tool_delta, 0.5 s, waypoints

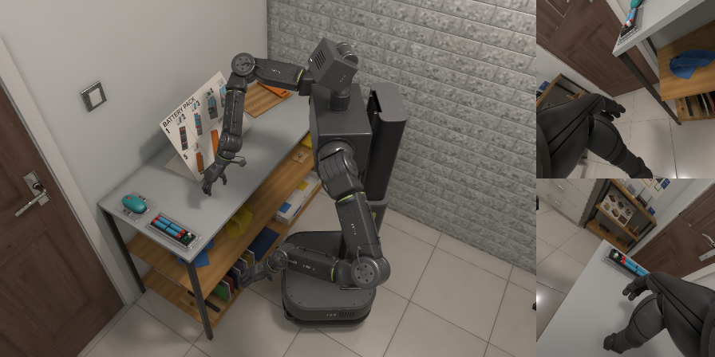R -216 1262 1106, 1 100 4, -76 3 -65, 64, tips 12 1 104, 20 77 105, 5 78 105, -8 34 56, -18 32 50. L -55 1384 773, 0 100 0, 100 0 2, 81, tips 13 10 103, 18 -89 104, 3 -89 105, -11 -90 102, -24 -88 86. Base. Camera 2116, -1 74 67, 100 1 0

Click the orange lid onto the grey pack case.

R501500500t500499499i500501500m500500500r500500500l501500499 L500500500 B419386408
